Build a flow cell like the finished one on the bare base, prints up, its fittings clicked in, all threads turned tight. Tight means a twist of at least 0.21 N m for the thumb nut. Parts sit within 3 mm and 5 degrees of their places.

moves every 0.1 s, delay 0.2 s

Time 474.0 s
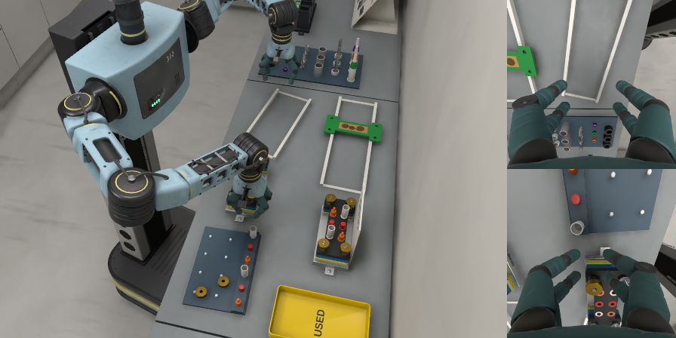C549 R503758445500600500403500523030t519477631i519523631m481523631r481476631e443688398 L525736559500600500403500523067t519541631i519459631m481459631r481541631e487693624

R506500557m500490498e531499529
R485499542m500495499
R473500511i500491499m500499500
R470499477i500497499
R476499451
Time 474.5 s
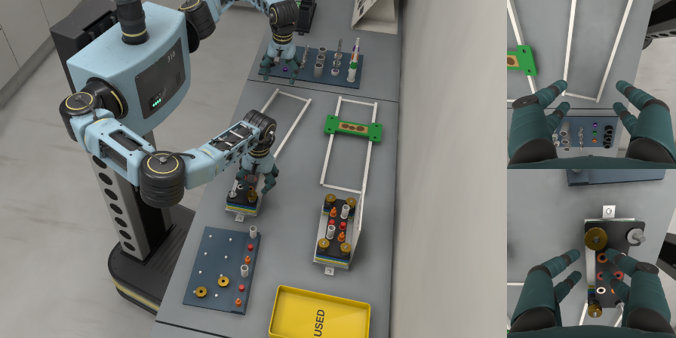C549 R506758466500600499403500523032t519477631i519525632m481523631r481476631e456688410 L526737560500600500403500523067t519541631i519459631m481459631r481541631e487693624

R480500438
R491501443t501509498
R511500458t500504499
R524500489t500501500r500509498e514499509
R527500522t500499500r500503499e531499522
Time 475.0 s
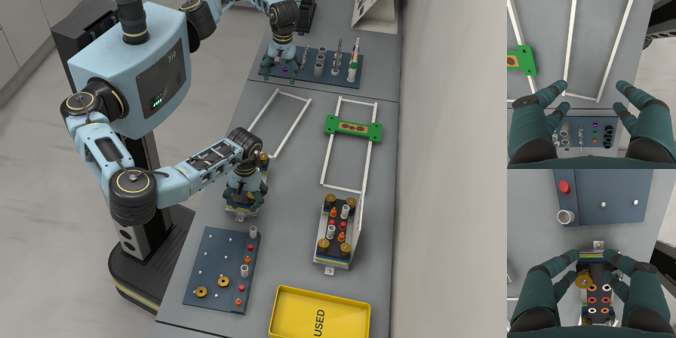C549 R499758447500600500403500523030t518477631i519523631m481524631r481472632e442688398 L526736559500600500403500523067t519541631i519459631m481459631r481541631e487693624

R522500548e539499530
R517499561
R506499557m500490498
R486499542i500497500m500495499
R473500512i500491499
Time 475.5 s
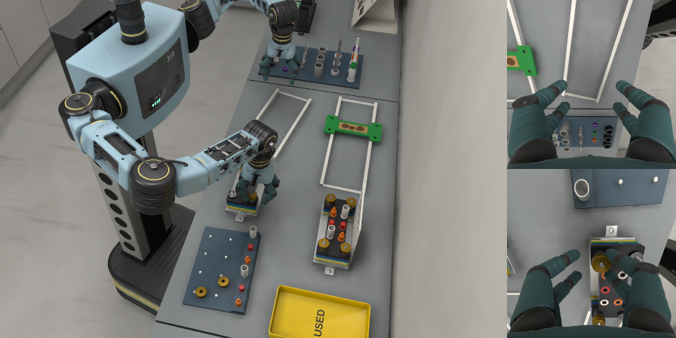C549 R507758458499600500403499523039t518476631i519531632m481526632r481477631e452688406 L526736559500600500403500523067t519541631i519459631m481459631r481541631e487693624

R470500477i500497500
R475500451m500501500
R480500438e457497466
R491501443t501509499e467496477
R511500458
